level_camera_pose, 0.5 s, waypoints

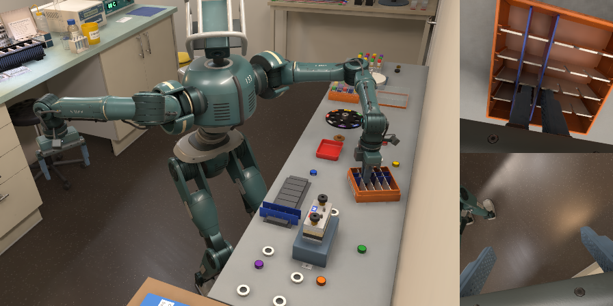R -533 723 1053, 0 100 0, -82 0 -57, 110. L 415 875 1144, -1 100 0, 0 0 -100, 14. Base. Camera 915, -3 55 84, 100 5 0
R367681513500600500418500443110 L604719536499600500500500400014 B500500500

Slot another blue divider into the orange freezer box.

L601705535499600499498499400014
